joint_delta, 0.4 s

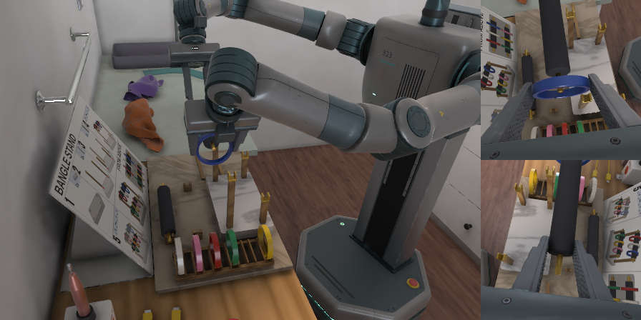R joints 107 45 -99 90 -60 61 -31, 699 -161 276, 19 57 -80, 95 -32 0, 35. L joints 87 6 -43 38 -93 107 -73, 759 19 279, -19 -55 -81, -95 32 0, 79. Torso joints 655. Base. Camera 1072 590 682, -46 -69 -56, -85 53 4

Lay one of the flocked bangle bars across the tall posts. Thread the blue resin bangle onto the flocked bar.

R499501500501500499500466 L467445513585480470603490 B500500500
